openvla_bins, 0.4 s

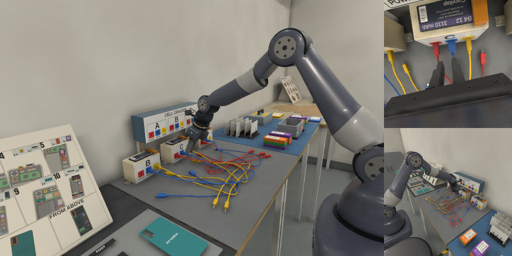R -10 92 922, -34 82 46, 49 -26 83, 18. Base. Camera 410, -4 -96 -28

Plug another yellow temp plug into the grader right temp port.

147 138 134 127 115 125 41 128 128 128
